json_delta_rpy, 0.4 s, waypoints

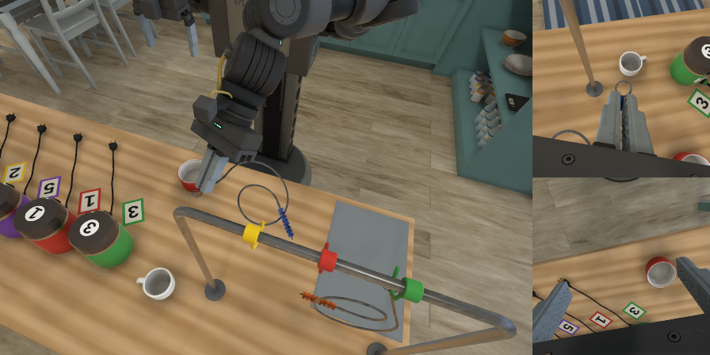R 444 -107 1175, 0 0 -100, 0 100 0, 110. L 757 139 1133, 62 -21 -76, -39 -92 -7, 4. Camera 978 323 1522, -56 -19 -81, -34 94 2

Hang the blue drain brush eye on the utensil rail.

{"right": {"position": {"x": -1.0, "y": 0.1, "z": -0.8}}, "left": {"position": {"x": -17.9, "y": 78.3, "z": 70.0}, "rotation": {"roll": -9.9, "pitch": -17.8, "yaw": 22.2}, "grip": 0.00}}
